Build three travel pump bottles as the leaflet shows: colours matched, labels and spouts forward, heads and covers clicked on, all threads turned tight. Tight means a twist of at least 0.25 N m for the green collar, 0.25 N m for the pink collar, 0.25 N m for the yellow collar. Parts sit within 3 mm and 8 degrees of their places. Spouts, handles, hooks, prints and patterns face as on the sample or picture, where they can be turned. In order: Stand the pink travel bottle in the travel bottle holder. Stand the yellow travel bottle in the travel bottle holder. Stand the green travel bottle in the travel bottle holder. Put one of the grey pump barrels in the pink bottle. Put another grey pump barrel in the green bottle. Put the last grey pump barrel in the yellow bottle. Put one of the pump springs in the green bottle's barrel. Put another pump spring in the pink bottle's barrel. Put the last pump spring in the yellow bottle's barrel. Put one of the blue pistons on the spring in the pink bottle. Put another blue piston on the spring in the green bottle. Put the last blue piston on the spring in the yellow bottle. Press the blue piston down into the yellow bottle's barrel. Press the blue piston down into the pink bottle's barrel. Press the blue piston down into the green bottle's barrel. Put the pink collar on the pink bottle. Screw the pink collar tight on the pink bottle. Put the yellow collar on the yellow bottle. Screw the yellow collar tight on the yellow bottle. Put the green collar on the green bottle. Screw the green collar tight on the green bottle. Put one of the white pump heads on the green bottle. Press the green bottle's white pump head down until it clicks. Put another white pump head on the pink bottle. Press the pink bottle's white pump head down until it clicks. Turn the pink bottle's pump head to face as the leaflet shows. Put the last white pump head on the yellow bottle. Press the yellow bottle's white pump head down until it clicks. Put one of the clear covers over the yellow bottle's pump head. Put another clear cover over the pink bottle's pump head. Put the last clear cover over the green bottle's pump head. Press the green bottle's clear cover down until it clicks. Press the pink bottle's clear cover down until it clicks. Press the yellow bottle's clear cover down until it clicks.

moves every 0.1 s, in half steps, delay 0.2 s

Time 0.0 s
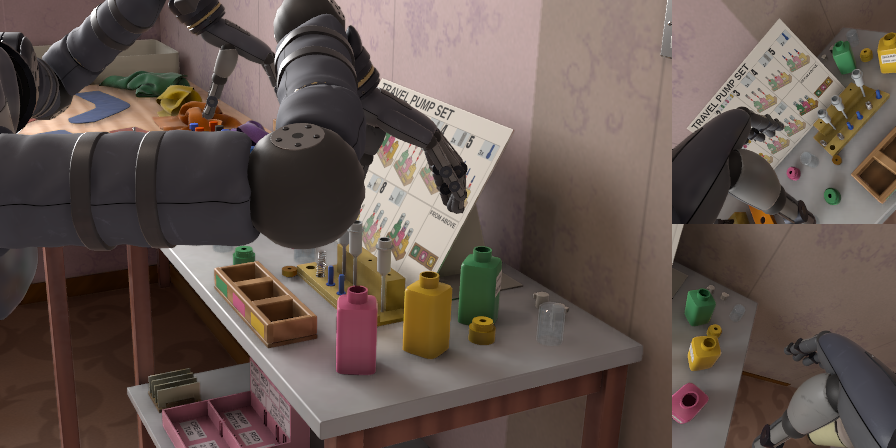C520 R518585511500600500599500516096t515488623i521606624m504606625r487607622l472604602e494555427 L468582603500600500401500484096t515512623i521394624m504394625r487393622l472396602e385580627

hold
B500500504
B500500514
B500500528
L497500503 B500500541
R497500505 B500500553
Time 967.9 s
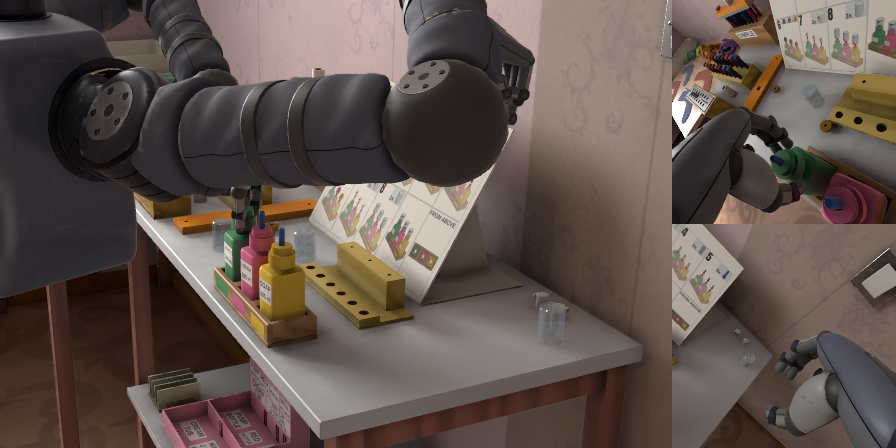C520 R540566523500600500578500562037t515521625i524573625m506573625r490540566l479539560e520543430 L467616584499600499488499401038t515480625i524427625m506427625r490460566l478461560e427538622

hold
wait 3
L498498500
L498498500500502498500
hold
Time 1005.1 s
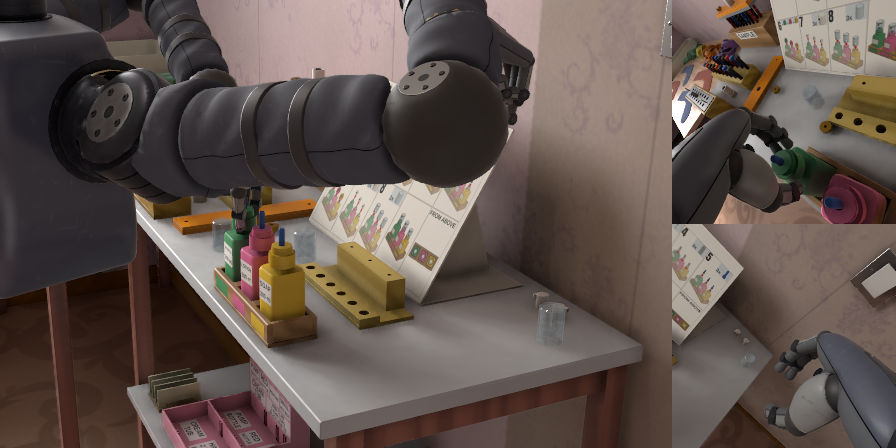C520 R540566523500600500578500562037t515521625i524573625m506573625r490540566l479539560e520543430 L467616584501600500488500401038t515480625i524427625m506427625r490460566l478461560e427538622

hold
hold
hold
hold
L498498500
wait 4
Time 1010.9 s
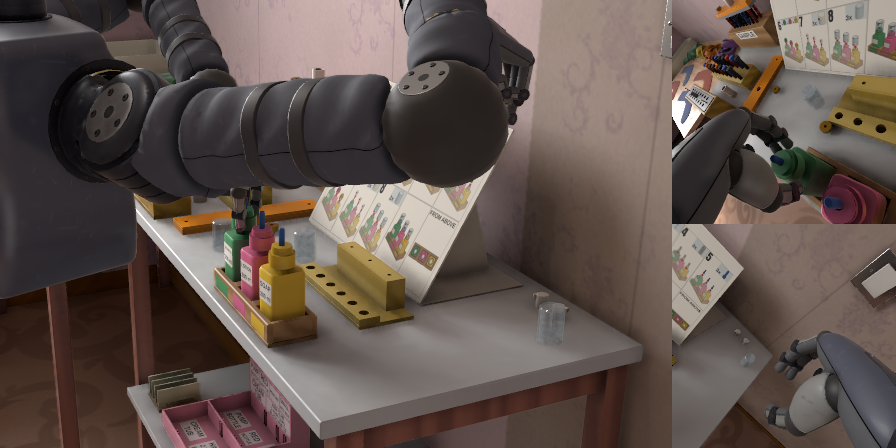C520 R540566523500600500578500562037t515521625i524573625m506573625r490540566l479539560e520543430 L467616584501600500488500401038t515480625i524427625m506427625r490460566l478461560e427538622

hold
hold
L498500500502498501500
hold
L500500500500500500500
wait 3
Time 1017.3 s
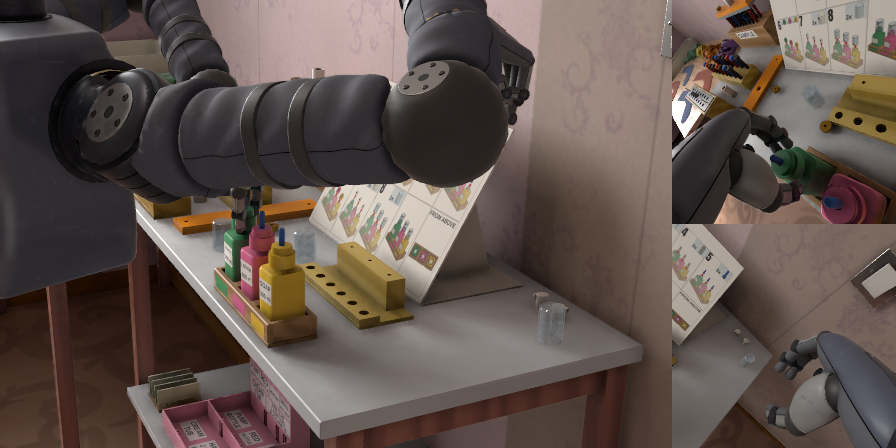C520 R540566523500600500578500562037t515521625i524573625m506573625r490540566l479539560e520543430 L467616584500600500488500401038t515480625i524427625m506427625r490460566l478461560e427538622

hold
L500500500500500500500
hold
hold
hold
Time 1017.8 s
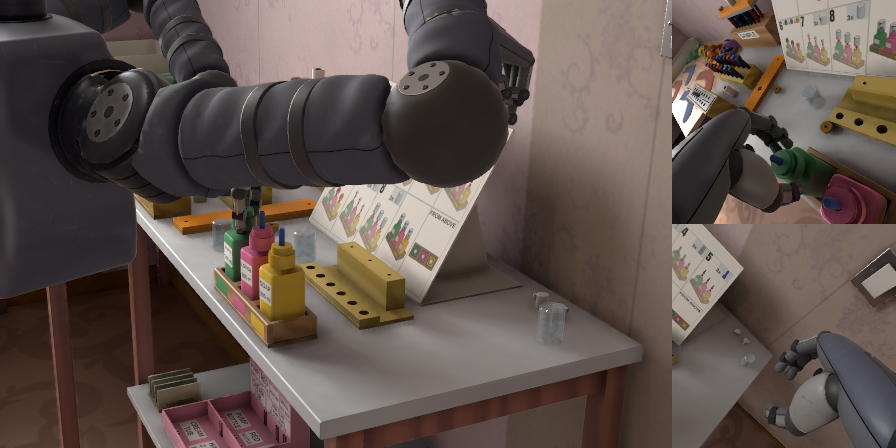C520 R540566523500600500578500562037t515521625i524573625m506573625r490540566l479539560e520543430 L467616584500600500489500401038t515480625i524427625m506427625r490460566l478461560e428538622

hold
L498498500
hold
L499500502498500500500
hold
L500500500
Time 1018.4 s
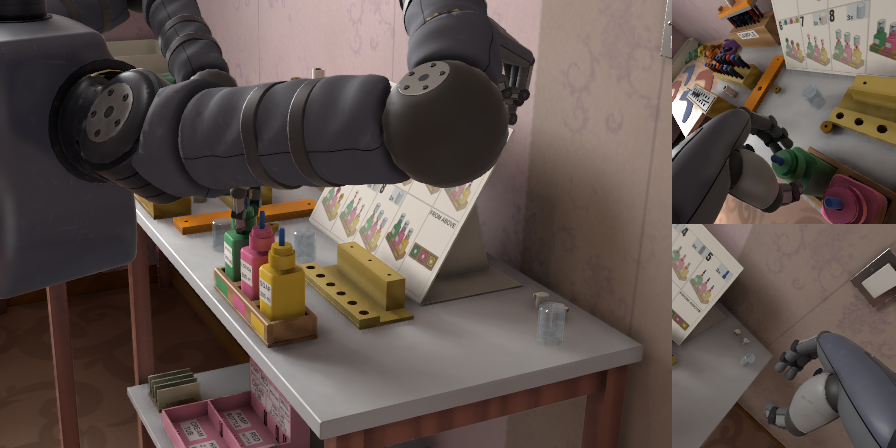C520 R540566523500600500578500562037t515521625i524573625m506573625r490540566l479539560e520543430 L467616584500600500489500401038t515480625i524427625m506427625r490460566l478461560e428538622

hold
hold
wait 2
L500500500502502501500
L501500498
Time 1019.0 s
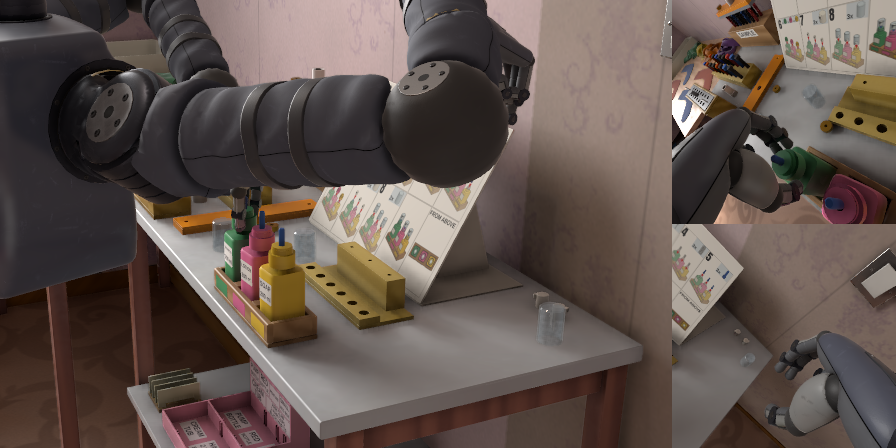C520 R540566523500600500578500562037t515521625i524573625m506573625r490540566l479539560e520543430 L467616584500600499489499401038t515480625i524427625m506427625r490460566l478461560e427538623

hold
hold
hold
hold
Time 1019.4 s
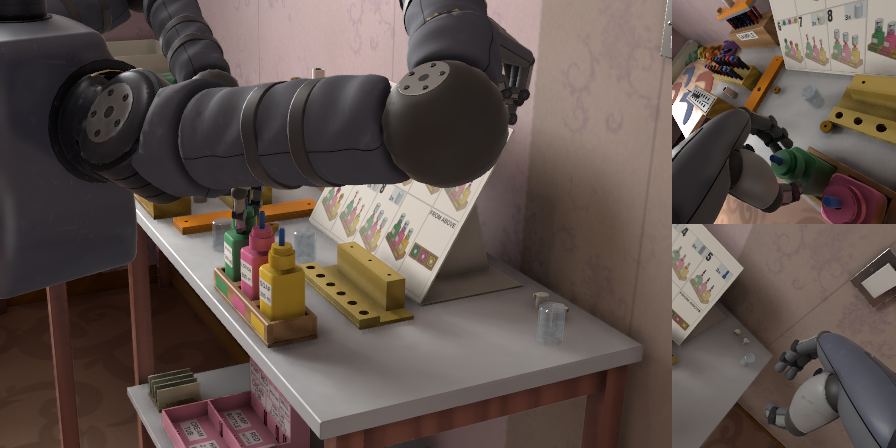C520 R540566523500600500578500562037t515521625i524573625m506573625r490540566l479539560e520543430 L467616584499600500488500401038t515480625i524427625m506427625r490460566l478461560e428538622

hold
L499500502
L499500502500498498500
hold
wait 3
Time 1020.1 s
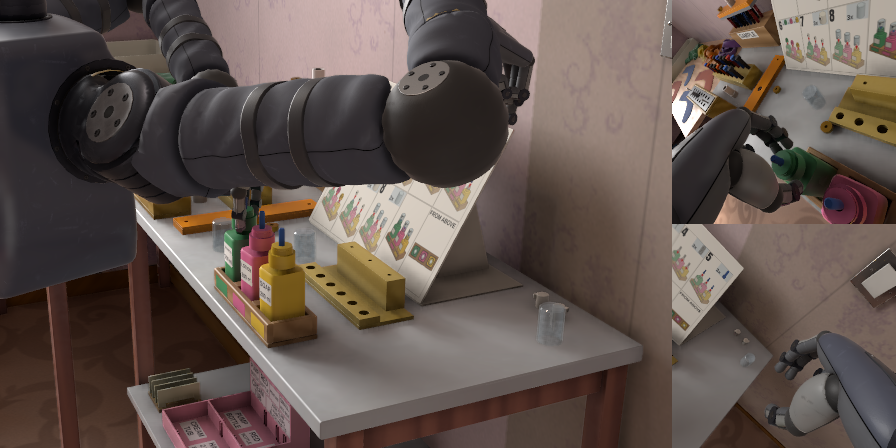C520 R540566523500600500578500562037t515521625i524573625m506573625r490540566l479539560e520543430 L467616584500600500489500401038t515480625i524427625m506427625r490460566l478461560e428538622

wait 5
L500500498499502502500
hold
hold
hold
hold
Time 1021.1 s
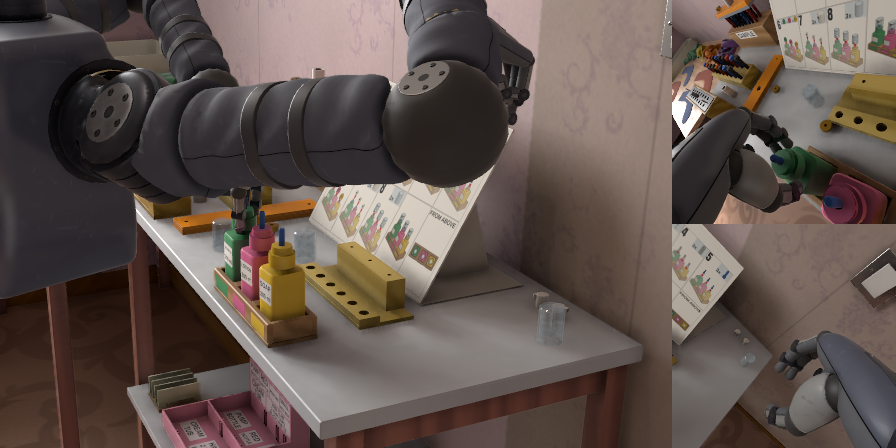C520 R540566523500600500578500562037t515521625i524573625m506573625r490540566l479539560e520543430 L467616584499600500488499401038t515480625i524427625m506427625r490460566l478461560e428538622

hold
L500500500501500498500
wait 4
L500500502500498500500
hold
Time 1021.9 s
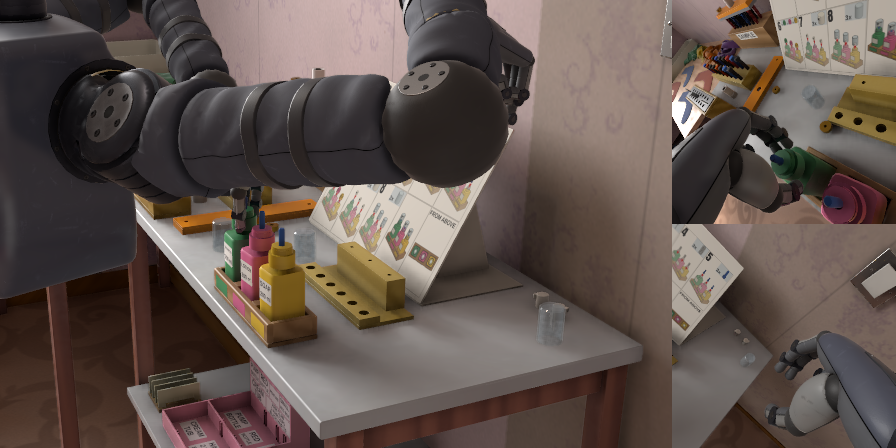C520 R540566523500600500578500562037t515521625i524573625m506573625r490540566l479539560e520543430 L467616584500600500488500401038t515480625i524427625m506427625r490460566l478461560e428538622

hold
L498498500
hold
hold
hold
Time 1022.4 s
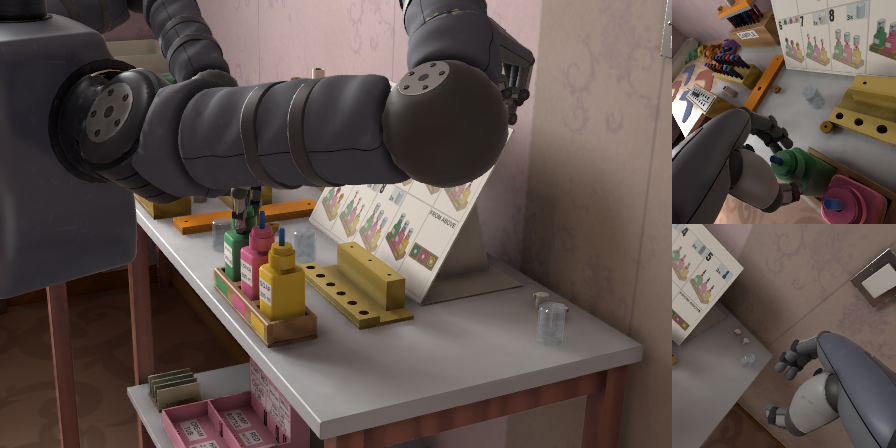C520 R540566523500600500578500562037t515521625i524573625m506573625r490540566l479539560e520543430 L467616584500600500489500401038t515480625i524427625m506427625r490460566l478461560e428538622

hold
L500502500
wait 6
L500498498
L500498498500502502500
hold
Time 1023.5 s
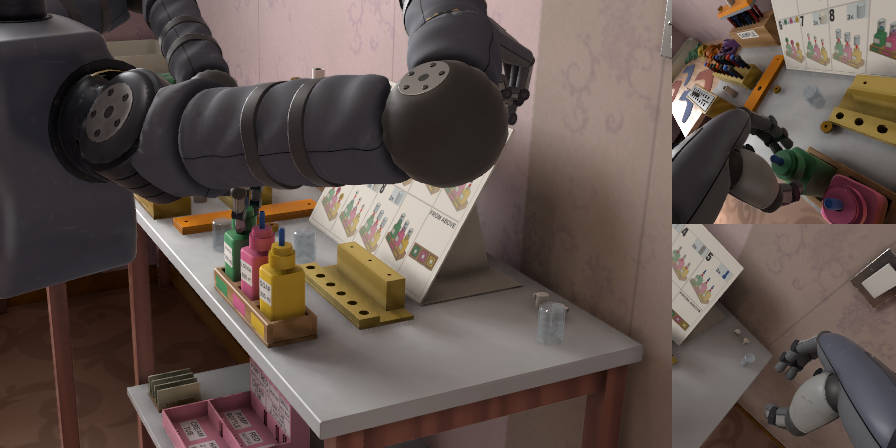C520 R540566523500600500578500562037t515521625i524573625m506573625r490540566l479539560e520543430 L467616584500600500489500401038t515480625i524427625m506427625r490460566l478461560e428538622

L500500500500500500500
hold
hold
hold
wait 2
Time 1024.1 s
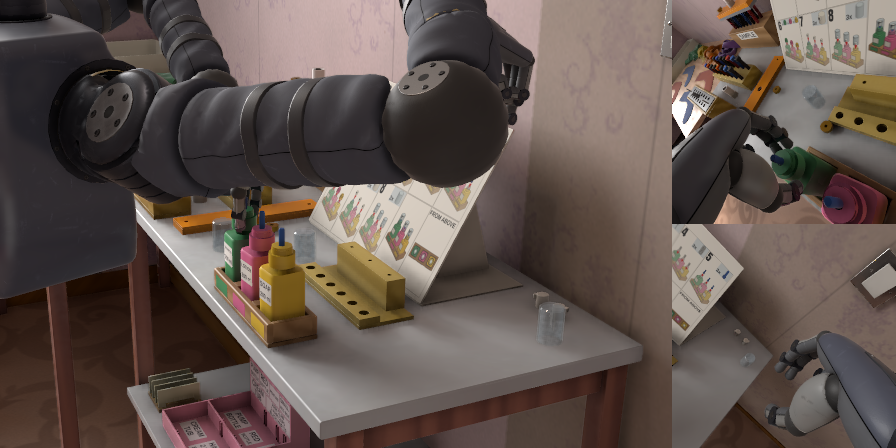C520 R540566523500600500578500562037t515521625i524573625m506573625r490540566l479539560e520543430 L467616584500600500488500401038t515480625i524427625m506427625r490460566l478461560e428538622

L500502502498500499500
hold
hold
hold
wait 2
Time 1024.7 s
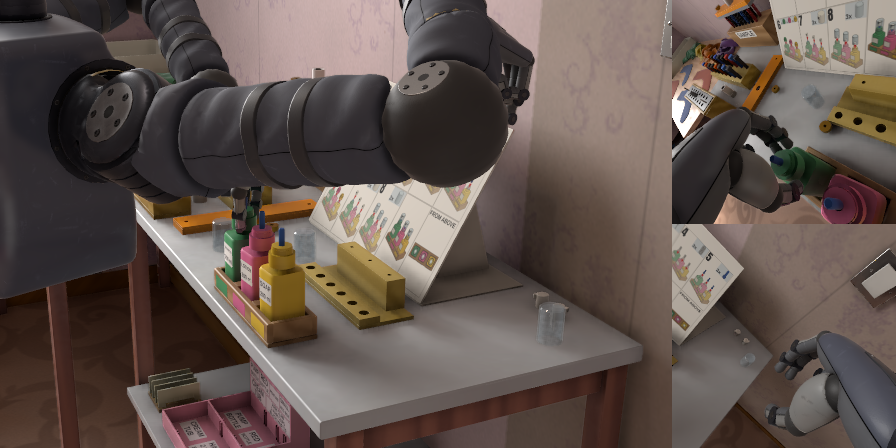C520 R540566523500600500578500562037t515521625i524573625m506573625r490540566l479539560e520543430 L467616584500600499488499401038t515480625i524427625m506427625r490460566l478461560e427538623

hold
L500498500502498501500e506492492
hold
L500498498
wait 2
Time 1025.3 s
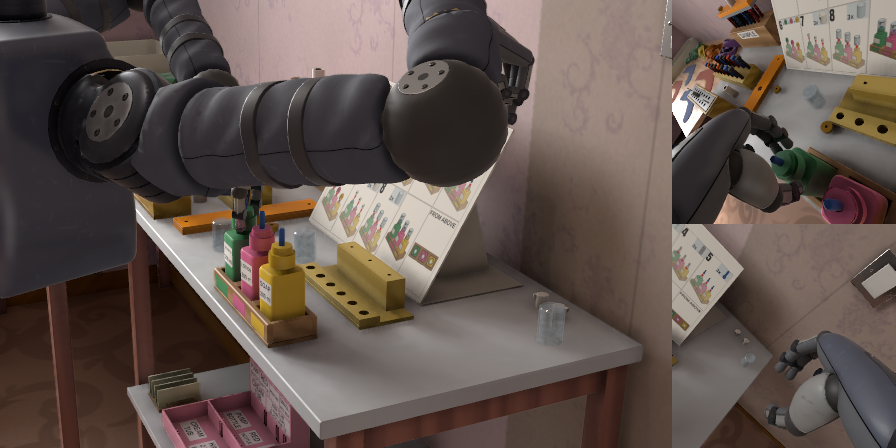C520 R540566523500600500578500562037t515521625i524573625m506573625r490540566l479539560e520543430 L467616584500600500489500401038t515480625i524427625m506427625r490460566l478461560e428537622

hold
hold
hold
hold
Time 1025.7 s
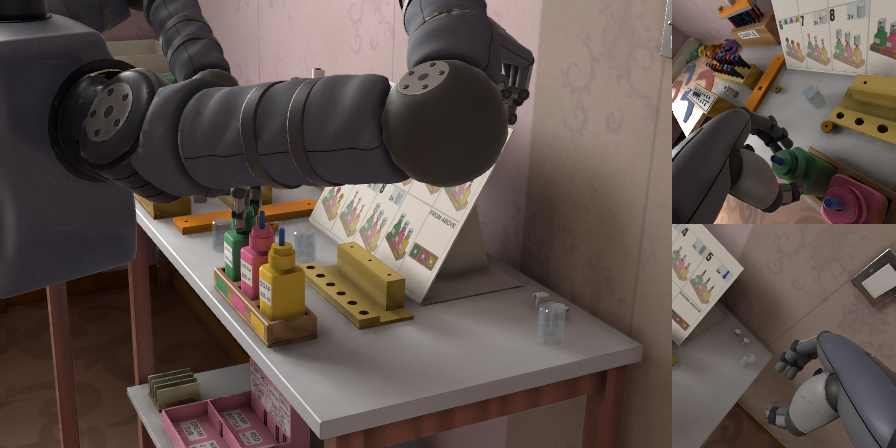C520 R540566523500600500578500562037t515521625i524573625m506573625r490540566l479539560e520543430 L467616584500600500489500401038t515480625i524427625m506427625r490460566l478461560e428537622

L498502500500502500500
hold
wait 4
L500498502500500498500
L502498501
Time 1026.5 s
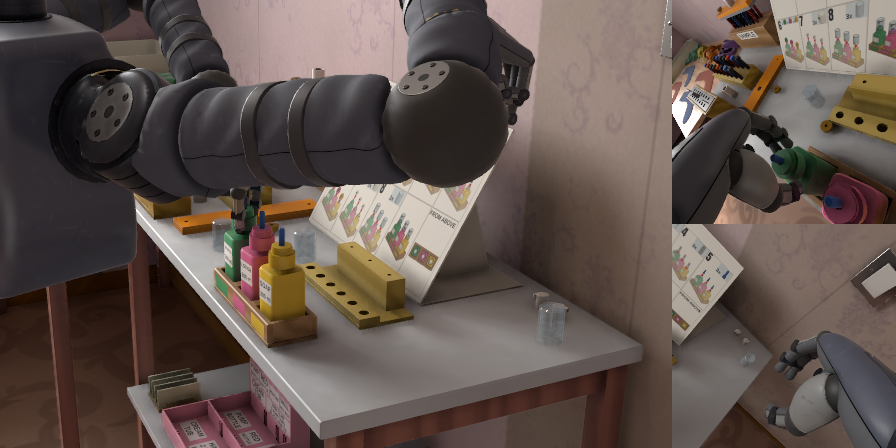C520 R540566523500600500578500562037t515521625i524573625m506573625r490540566l479539560e520543430 L467616584500600500488500401038t515480625i524427625m506427625r490460566l478461560e428537622

hold
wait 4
L498500499
hold
hold
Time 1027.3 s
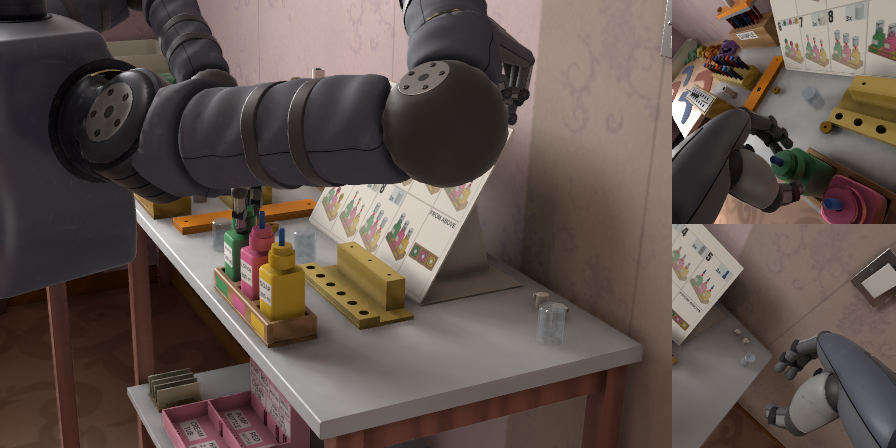C520 R540566523500600500578500562037t515521625i524573625m506573625r490540566l479539560e520543430 L467616584500600500488500401038t515480625i524427625m506427625r490460566l478461560e428537622

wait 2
L500500500500498502500
hold
L500502500
L498502500498500500500
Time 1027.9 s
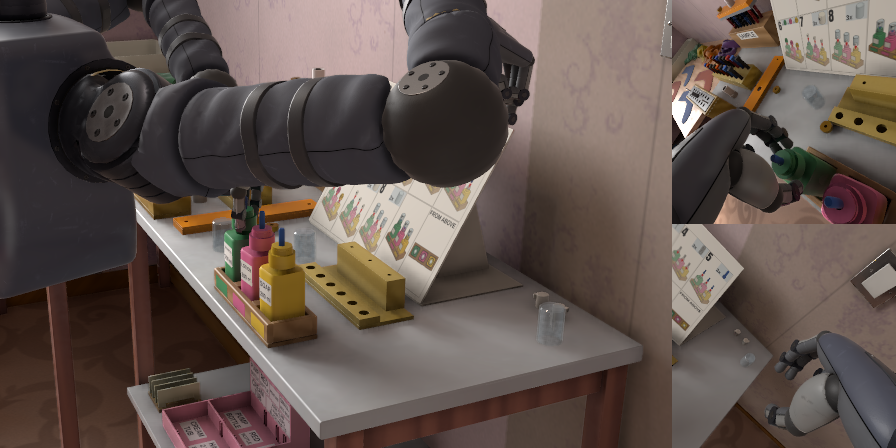C520 R540566523500600500578500562037t515521625i524573625m506573625r490540566l479539560e520543430 L467616584500600500489500401038t515480625i524427625m506427625r490460566l478461560e428537622

hold
hold
hold
hold
